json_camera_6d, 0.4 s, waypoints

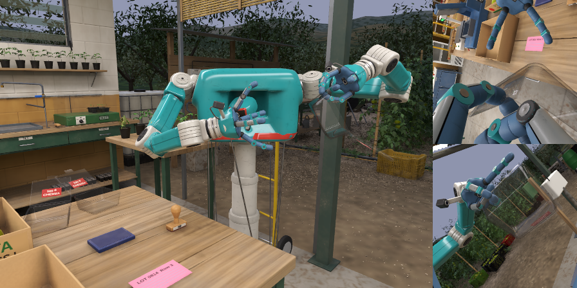R 132 -76 818, 95 -22 -20, 25 95 16, 126, tips 0 -88 113, 88 0 113, 0 88 113, -88 0 113. L 285 -130 803, -83 50 -24, -20 13 97, 62, tips 0 -22 88, 8 0 119, 0 -97 107, -2 0 117. Camera 451, 0 -98 -21
{"right": {"position": [0.132, -0.076, 0.818], "rotation": [-0.158, 0.206, -0.966, 0.252, 0.954, 0.162], "gripper": 0.126, "thumb": [0.000, -0.088, 0.113], "index": [0.088, 0.000, 0.113], "middle": [0.000, 0.088, 0.113], "ring": [-0.088, 0.000, 0.113]}, "left": {"position": [0.285, -0.130, 0.803], "rotation": [-0.513, -0.858, 0.011, -0.203, 0.134, 0.970], "gripper": 0.062, "thumb": [0.000, -0.022, 0.088], "index": [0.008, 0.000, 0.119], "middle": [0.000, -0.097, 0.107], "ring": [-0.002, 0.000, 0.117]}}

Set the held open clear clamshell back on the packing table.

{"right": {"position": [0.041, -0.091, 0.830], "rotation": [-0.157, 0.205, -0.966, 0.252, 0.954, 0.162], "gripper": 0.126, "thumb": [0.000, -0.088, 0.113], "index": [0.088, 0.000, 0.113], "middle": [0.000, 0.089, 0.113], "ring": [-0.088, 0.000, 0.113]}, "left": {"position": [0.224, -0.058, 0.821], "rotation": [-0.691, -0.688, 0.220, -0.004, 0.307, 0.952], "gripper": 0.062, "thumb": [0.000, -0.022, 0.088], "index": [-0.008, 0.000, 0.107], "middle": [0.000, -0.097, 0.107], "ring": [0.010, 0.000, 0.108]}}
